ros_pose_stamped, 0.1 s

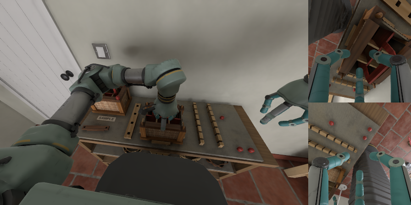R 377 -377 264, 0 0 -100, -100 -2 0, 51, tips 0 -34 147, 29 17 147, -29 17 147. L 375 2 178, 6 0 -100, 50 87 3, 50, tips 0 33 147, 28 -16 147, -28 -17 146. Base. Camera 106 8 567, 69 9 -72, 13 -99 0
right_pose: {position: {x: 0.3765, y: -0.3767, z: 0.2644}, orientation: {x: -0.714, y: 0.700, z: 0.000, w: 0.002}}
right_gripper: {position: 0.0514}
right_thumb: {thumb_x: 0.0000, thumb_y: -0.0341, thumb_z: 0.1468}
right_index: {index_x: 0.0292, index_y: 0.0171, index_z: 0.1467}
right_middle: {middle_x: -0.0288, middle_y: 0.0166, middle_z: 0.1465}
left_pose: {position: {x: 0.3745, y: 0.0021, z: 0.1780}, orientation: {x: 0.260, y: 0.965, z: 0.009, w: 0.031}}
left_gripper: {position: 0.0497}
left_thumb: {thumb_x: 0.0000, thumb_y: 0.0327, thumb_z: 0.1466}
left_index: {index_x: 0.0284, index_y: -0.0164, index_z: 0.1466}
left_middle: {middle_x: -0.0285, middle_y: -0.0168, middle_z: 0.1464}
base: {forward: 0.0000, left: 0.0000, turn_left: 0.000}

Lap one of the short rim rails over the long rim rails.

right_pose: {position: {x: 0.3765, y: -0.3766, z: 0.2645}, orientation: {x: -0.714, y: 0.700, z: -0.001, w: 0.001}}
right_gripper: {position: 0.0518}
right_thumb: {thumb_x: 0.0000, thumb_y: -0.0339, thumb_z: 0.1468}
right_index: {index_x: 0.0293, index_y: 0.0170, index_z: 0.1467}
right_middle: {middle_x: -0.0284, middle_y: 0.0165, middle_z: 0.1460}
left_pose: {position: {x: 0.3965, y: 0.0072, z: 0.2164}, orientation: {x: 0.303, y: 0.953, z: 0.009, w: 0.026}}
left_gripper: {position: 0.0496}
left_thumb: {thumb_x: 0.0000, thumb_y: 0.0326, thumb_z: 0.1467}
left_index: {index_x: 0.0283, index_y: -0.0161, index_z: 0.1466}
left_middle: {middle_x: -0.0287, middle_y: -0.0169, middle_z: 0.1464}
base: {forward: 0.0001, left: 0.0000, turn_left: 0.000}
